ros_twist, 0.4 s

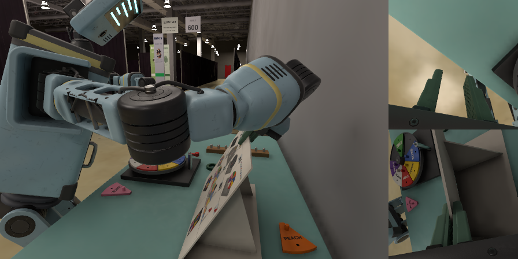R 484 -398 246, -12 60 -79, 69 -52 -50, 3. L 364 300 163, -1 -1 -100, -20 -98 1, 32. Base. Camera 135 -846 433, 39 88 -27, 92 -40 0

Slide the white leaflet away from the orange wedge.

right_twist: {linear: {x: 0.007, y: 0.009, z: 0.007}, angular: {x: 0.00, y: 0.00, z: -0.07}}
right_gripper: {position: 0.000}
left_twist: {linear: {x: 0.000, y: 0.000, z: 0.000}, angular: {x: 0.00, y: 0.00, z: 0.00}}
left_gripper: {position: 0.032}
cmd_vel: {linear: {x: 0.000, y: 0.000}, angular: {z: 0.000}}
